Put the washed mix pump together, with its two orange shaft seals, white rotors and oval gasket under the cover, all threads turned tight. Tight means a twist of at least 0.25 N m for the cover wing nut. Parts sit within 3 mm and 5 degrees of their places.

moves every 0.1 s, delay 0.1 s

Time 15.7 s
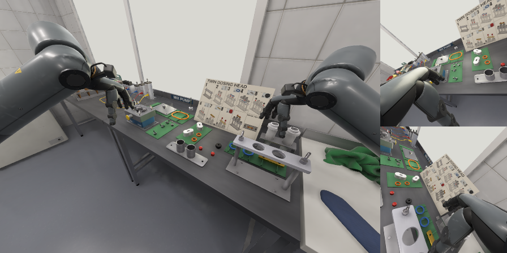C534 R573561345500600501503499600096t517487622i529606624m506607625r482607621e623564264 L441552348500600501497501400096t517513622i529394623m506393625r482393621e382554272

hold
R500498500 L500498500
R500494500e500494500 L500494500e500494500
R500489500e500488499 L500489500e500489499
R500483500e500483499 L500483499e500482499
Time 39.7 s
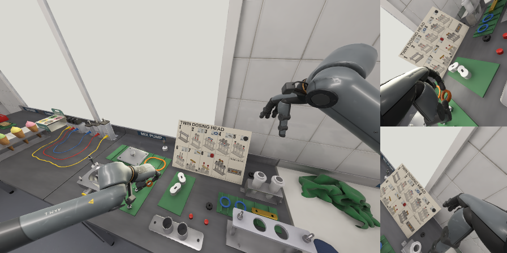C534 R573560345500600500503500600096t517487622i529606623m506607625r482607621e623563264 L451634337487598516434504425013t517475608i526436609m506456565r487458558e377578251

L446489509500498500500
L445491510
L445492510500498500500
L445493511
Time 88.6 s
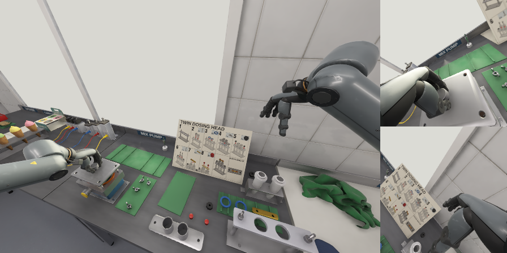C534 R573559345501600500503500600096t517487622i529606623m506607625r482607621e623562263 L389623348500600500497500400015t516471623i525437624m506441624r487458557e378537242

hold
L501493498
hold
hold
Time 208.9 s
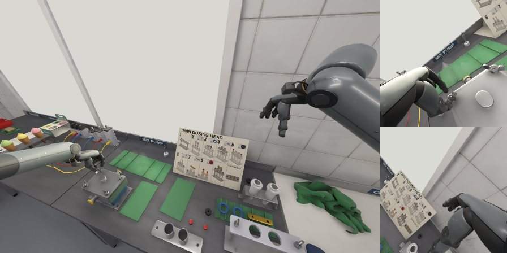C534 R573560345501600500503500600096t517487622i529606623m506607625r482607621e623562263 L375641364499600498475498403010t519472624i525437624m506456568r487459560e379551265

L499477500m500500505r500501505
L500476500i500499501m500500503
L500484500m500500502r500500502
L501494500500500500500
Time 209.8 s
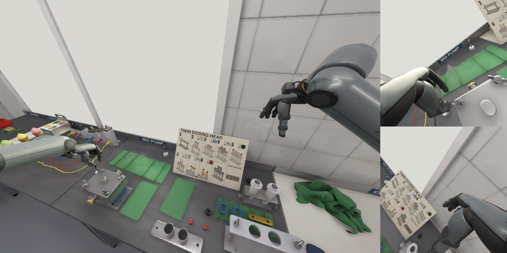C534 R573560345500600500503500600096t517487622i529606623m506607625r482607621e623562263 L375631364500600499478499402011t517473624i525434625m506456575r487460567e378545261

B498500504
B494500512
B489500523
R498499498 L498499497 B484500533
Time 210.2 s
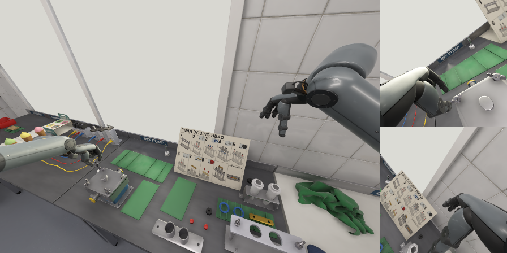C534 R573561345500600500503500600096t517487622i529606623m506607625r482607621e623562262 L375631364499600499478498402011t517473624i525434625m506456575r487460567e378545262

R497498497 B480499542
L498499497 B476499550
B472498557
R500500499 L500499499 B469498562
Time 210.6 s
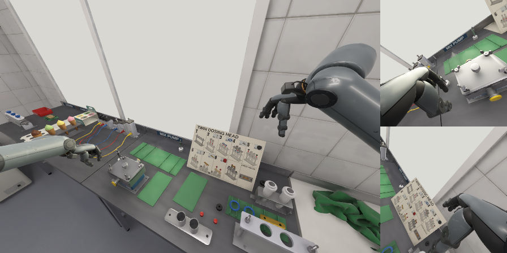C534 R573560345500600500503500600096t517487622i529606623m506607625r482607621e623562263 L375631364500600499478499402011t517473624i525434625m506456575r487460567e379545261

R500500499 B466498569
L499499498 B463497572
B461497578
B460497581
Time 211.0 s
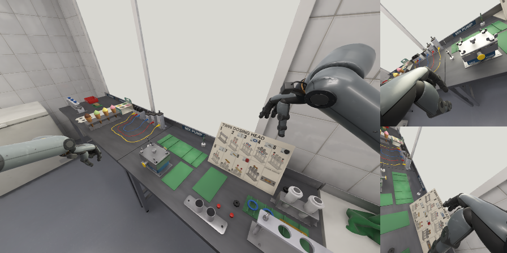C534 R573561345500600500503500600096t517487622i529606623m506607625r482607621e624562261 L374631364500600499478499402011t517473624i525434625m506456575r487460567e380545266

R500499499 L500499498 B459497581
R501500500 B458497581
B459496581
B461496579
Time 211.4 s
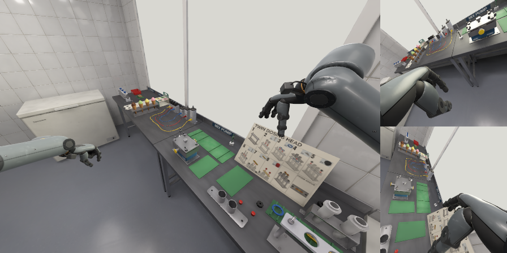C534 R573560345501600500503500600096t517487622i529606623m506607625r482607621e625562262 L374631364500600499478499402011t517473624i525434625m506456575r487460567e380545267

L501500500500499500500 B461497576
L501500501 B462497571
B465497566
B469497562
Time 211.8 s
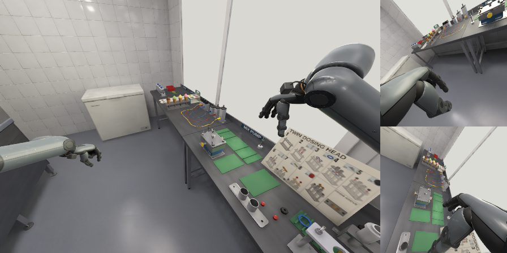C534 R573560345501600500503500600096t517487622i529606623m506607625r482607621e625562262 L375631364500600499479499402011t517473624i525434625m506456575r487460567e380545266

R502500500 B472498554
L501500502 B476498545
B480498538
L502500502 B484499531
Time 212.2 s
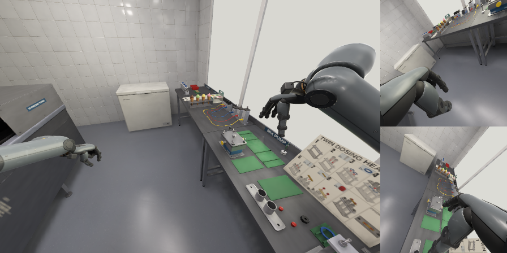C533 R573560345501600501503499600096t517487622i529606623m506607625r482607621e624562263 L375631364500600499479499402011t517473624i525434625m506456575r487460567e379545264

R502501501 B488499522
L502501501 B493499513
R502501500 L502500502500501500500 B499499505
B506499498
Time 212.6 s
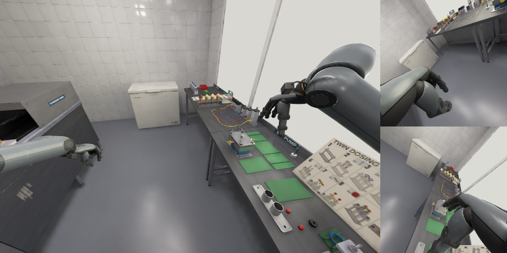C533 R573560345501600501503499600096t517487622i529606623m506607625r482607621e623562264 L375631364500600499479499402011t517473624i525434625m506456575r487460567e379545262

L501501502 B514499491
R501501504 B523499484
B531499478
L501501503 B539498473
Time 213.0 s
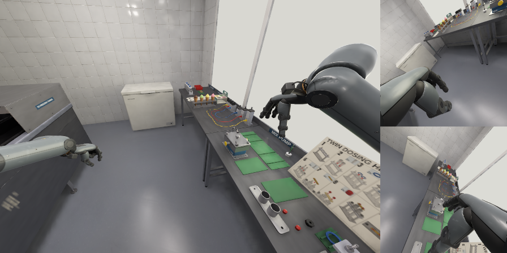C533 R573560345501600501503499600096t517487622i529606623m506607625r482607621e623562264 L375631365500600499478500402011t517473624i525434625m506456575r487460567e379546262

R501502503 B545498467
R502501501 B552498460
L502500502 B556498455
B561497449
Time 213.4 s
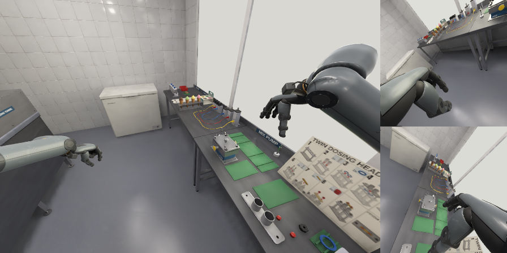C533 R573560345501600501503499600096t517487622i529606623m506607625r482607621e623562262 L375631365500600499478499402011t517473624i525434625m506456575r487460567e378546256

B565497444
B567496443
L501500501 B569496442
B569496442
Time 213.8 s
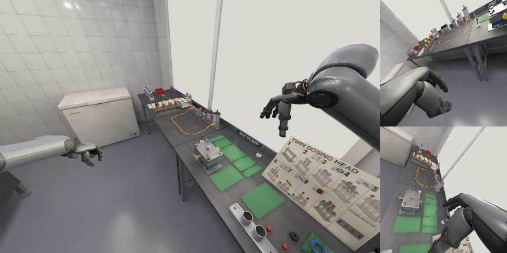C534 R573560345501600501503499600096t517487622i529606623m506607625r482607621e622562262 L376631365500600499478499402011t517473624i525434625m506456575r487460567e378545254

B567497444
B565497446
B561497448
B557497451
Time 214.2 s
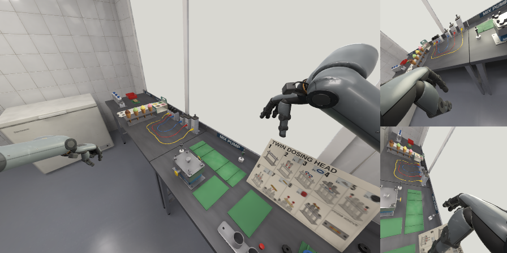C534 R573560345501600500503500600096t517487622i529606623m506607625r482607621e622562262 L376631365500600499478499402011t517473624i525434625m506456575r487460567e378546255

B551498457
B546498463
L499498497 B539499468
B531499474
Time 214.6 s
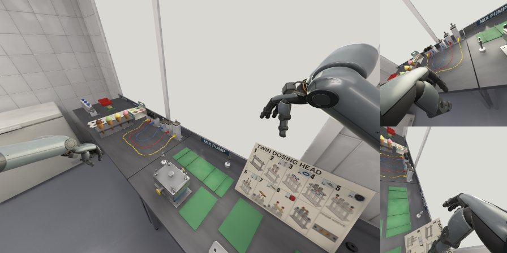C534 R573561345500600500503500600096t517487622i529606623m506607625r482607621e623562262 L375631364500600499478499402011t517473624i525434625m506456575r487460567e378545261

B523499483
R498498497 L499499496 B515500490
B506500497
hold
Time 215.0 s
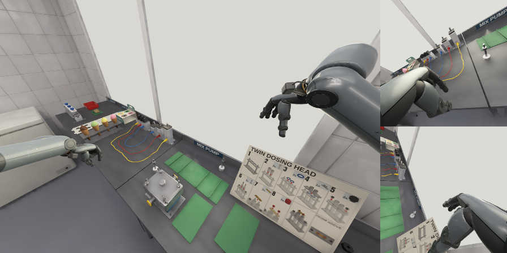C534 R573561345500600500502500600096t517487622i529606623m506607625r482607621e623562262 L375631364500600499478499402011t517473624i525434625m506456575r487460567e378545260

hold
hold
hold
L501500502
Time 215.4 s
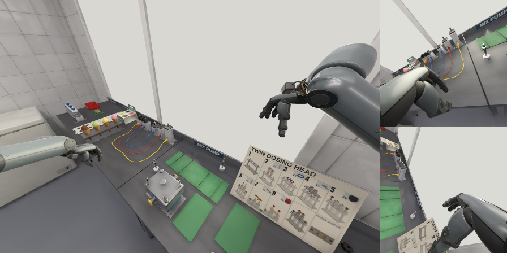C533 R573560345501600501503499600096t517487622i529606623m506607625r482607621e623562264 L375631365500600499478499402011t517473624i525434625m506456575r487460567e379546262

hold
hold
hold
hold
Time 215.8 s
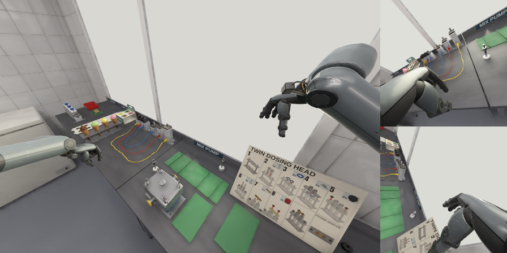C534 R573560345500600500503500600096t517487622i529606623m506607625r482607621e623562263 L375631364500600499478499402011t517473624i525434625m506456575r487460567e378545261

L512500499500501500500t500498500i500503500
L525501499500503500500t500496500i500505499
L536502498500507500500t500490498i499511497m500500498r500500498
L543503497500512500500t500499499i500503499m500500501r500500501
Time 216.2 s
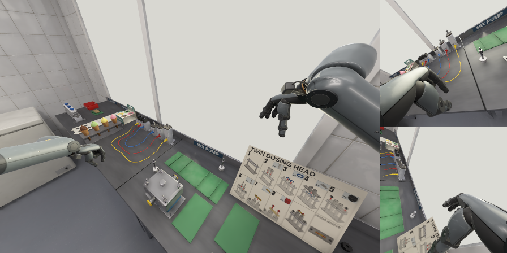C534 R573560345501600500503500600096t517487622i529606623m506607625r482607621e623562263 L382631364500600499475499403006t517470624i525438625m506456575r487460567e378545260

L549503497500515500500t499501501i500497501m500500501r500500501
L552503497500517500500t500504501m500500501r500500501
L553503497500517499500
L554504497500517499500e504502511
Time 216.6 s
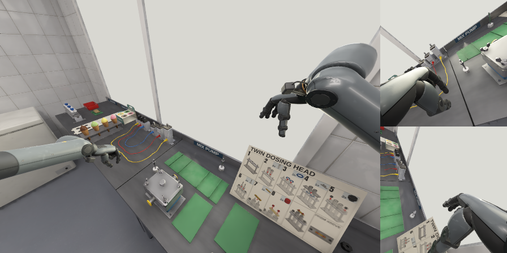C534 R573560345501600500503500600096t517487622i529606623m506607625r482607621e623562263 L403633363499600499454499411006t517469624i525438625m506456575r487460567e379546262

L555503497500518499500e506503516
L554501498500518500500e507503517
L553502499500517500500
L554502501500517499500
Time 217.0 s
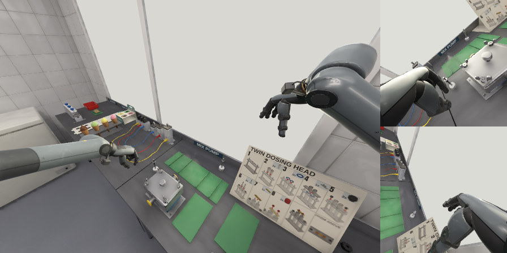C534 R573560345501600500503500600096t517487622i529606623m506607625r482607621e623562263 L427634362499600500432499427007t517470624i525438625m506456575r487460567e381547268

L553503501500518499500
L552504503500517499500
L546507503500514500500e517510526
L539508504500511500500
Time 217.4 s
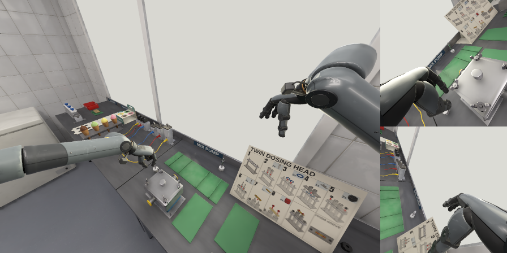C534 R573560345501600501503499600096t517487622i529606623m506607625r482607621e623562263 L452636363500600500414499448007t517470624i525438625m506456575r487460567e388553282

L527510503500507500500
L516512501
L507509500
hold
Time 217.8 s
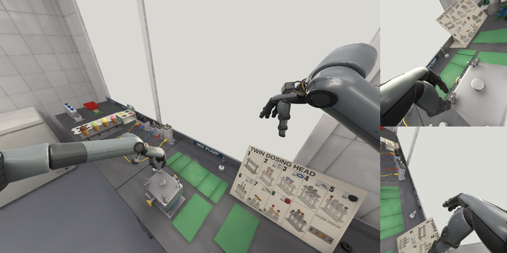C534 R573560345500600500503500600096t517487622i529606623m506607625r482607621e623562263 L460640364499600499411499454007t517470624i525438625m506456575r487460567e392556286

hold
hold
L499502500500501500500
L499504500500502499500
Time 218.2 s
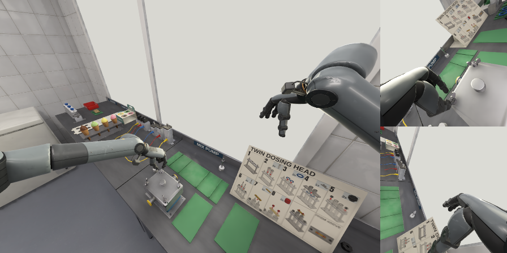C534 R573560345500600500503499600096t517487622i529606623m506607625r482607621e623562263 L460640364500600500411499454007t517470624i525438625m506456575r487460567e392556287

L499506500500504499500
L500508500501504500500
L500511500501502500500
L500512500500503500500
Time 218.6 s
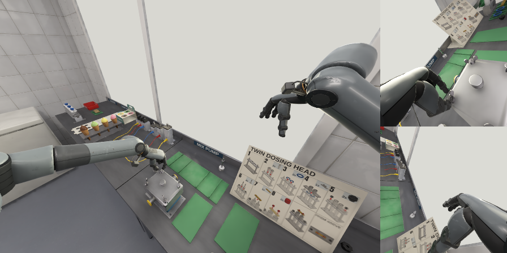C534 R573560345500600500503500600096t517487622i529606623m506607625r482607621e623562263 L460643364500600500409500458007t517470624i525438625m506456575r487460567e393558287

L500508500500515500500
L500503500500528500500
L501500500499534499500e519515516
L502500499499535500500t499499500
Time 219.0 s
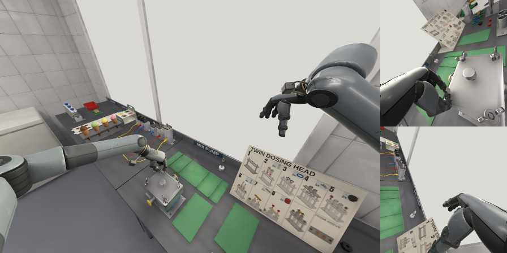C534 R573560345500600501503499600096t517487622i529606623m506607625r482607621e623562263 L460646364500600500401500485008t518470624i525436625m506456575r487460567e395564290

L502500499500536500500i500503499
L502500498500535500500
L501500498500535500500
L501500498500535500500t497497499i500503499
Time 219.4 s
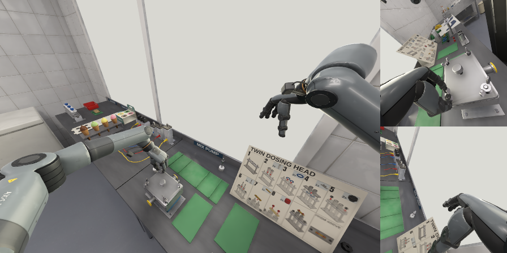C534 R573560345501600500503500600096t517487622i529606623m506607625r482607621e623562263 L460646364501600500407501536009t518472624i525437625m506456575r487460567e406570297

L501500498499536500500t497496499e538502518
L500500497499536501500t495495499
L499500496500536501500t492495499
L499499499500493500500t490491498i499507498m500500499r500500499e493499497
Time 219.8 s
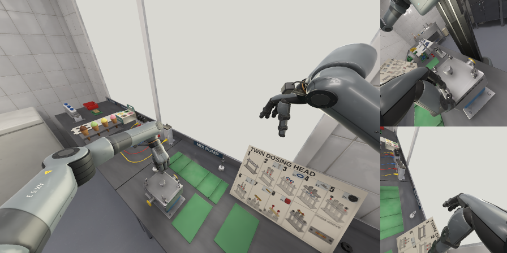C534 R573561345500600500503500600096t517487622i529606623m506607625r482607621e623562263 L461646363501600500435501576012t529474624i525435625m506456575r487460567e420571304

Lt487487497i499510497m500500497r500500497
Lt489485496i499511496
Lm500500497r500500497
Lm500500497r500500497
